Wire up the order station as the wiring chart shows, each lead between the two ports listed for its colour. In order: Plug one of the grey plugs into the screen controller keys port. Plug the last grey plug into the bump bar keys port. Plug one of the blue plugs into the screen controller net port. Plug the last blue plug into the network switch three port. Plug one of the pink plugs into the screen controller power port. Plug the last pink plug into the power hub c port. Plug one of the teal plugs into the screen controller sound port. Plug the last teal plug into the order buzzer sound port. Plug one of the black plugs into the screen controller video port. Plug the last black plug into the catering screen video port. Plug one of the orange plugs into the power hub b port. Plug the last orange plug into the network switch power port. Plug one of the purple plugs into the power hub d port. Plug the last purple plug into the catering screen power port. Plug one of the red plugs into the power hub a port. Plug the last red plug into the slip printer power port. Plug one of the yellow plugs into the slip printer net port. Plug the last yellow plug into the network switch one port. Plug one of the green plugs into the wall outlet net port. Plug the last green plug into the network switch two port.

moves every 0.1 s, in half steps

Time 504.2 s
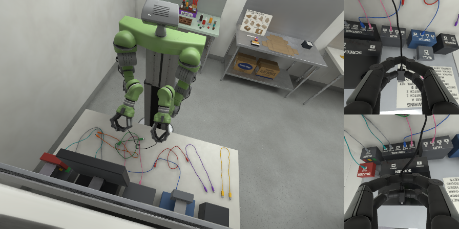C554 R457700361472564429593500463000t518495628i518505629m482511630r482489630e459715457 L513697350492564424599500490000t519504646i518495646m482485645r482514646e534727425

hold
hold
hold
hold
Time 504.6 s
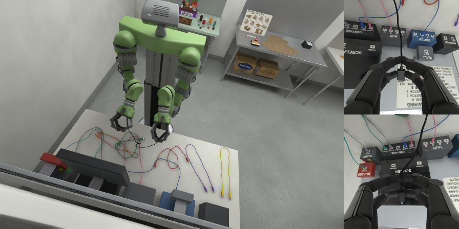C554 R457699361472565429593500463000t518495628i518505629m482511630r482489630e459714457 L513697350492564424599500490000t519504646i518495646m482485645r482514646e534727425

hold
hold
hold
hold
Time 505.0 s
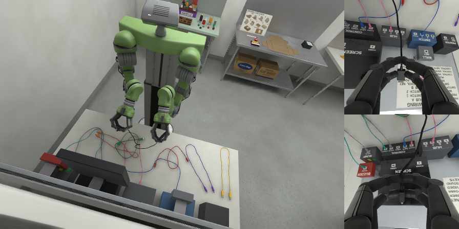C554 R457699361472565429593500463000t518495628i518505629m482511630r482489630e459714457 L513697350492564424599500490000t519504646i518495646m482485645r482514646e534727425

hold
B500498500
B500497500
B500495500
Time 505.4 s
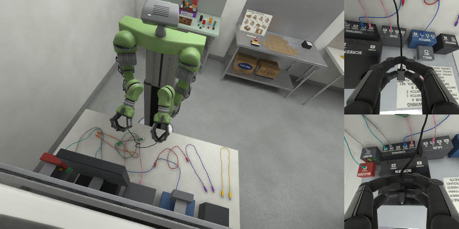C554 R456699361471564429593500463000t518495628i518505629m482511630r482489630e458714457 L513697350492564424599500490000t519504646i518495646m482485645r482514646e533727425

B500494500
B500492500
B500492500
B500491500
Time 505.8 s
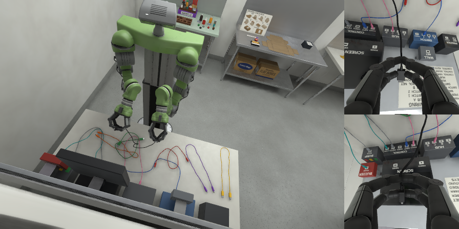C554 R453699362472565429593500463000t518495628i518505629m482511630r482489630e455714457 L509697351492564424599500490000t519504646i518495646m482485645r482514646e531727426

B499490500
B499489499
B500489499
B500490500
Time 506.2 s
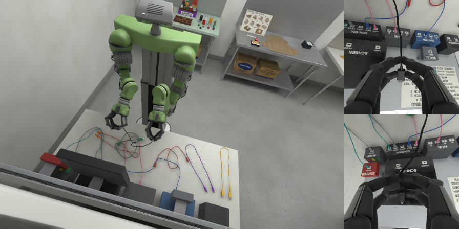C554 R449699363471564429593500462000t518495628i518505629m482511630r482489630e451714459 L505697352492564424599500490000t519504646i518495646m482485645r482514646e526727427

B500490500
R502500500 B500490500
B500491500
B500492500
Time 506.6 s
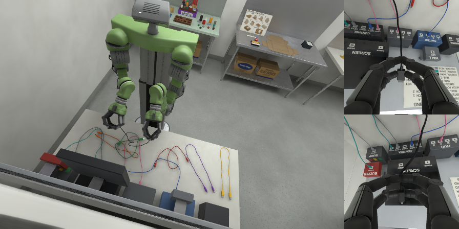C554 R445700364471565429593500463000t518495628i518505629m482511630r482489630e447715460 L501697353492564424599500490000t519504646i518495646m482485645r482514646e522727428

B500493500
B500494500
B499496500
hold
